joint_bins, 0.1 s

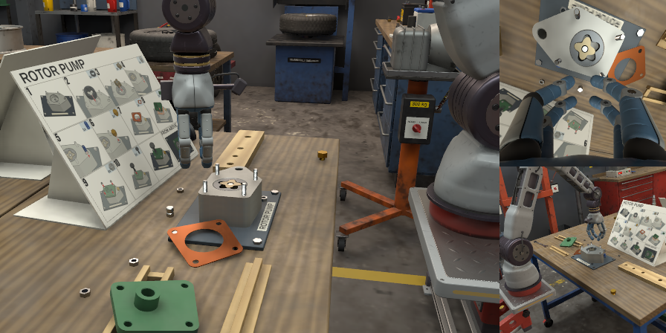R joints -5 22 112 0 46 -104, 795 42 116, 0 0 -100, -33 94 0, 22, tips 18 -19 147, 18 19 147, -18 18 146, -18 -18 147. Torso joints 344. Base. Camera 554 849 405, 16 -92 -34, -98 -18 1

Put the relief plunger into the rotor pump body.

128 139 118 127 128 163 45 128 128 128 128 128 128 128 128 128 128 128 128 128 128 128 128
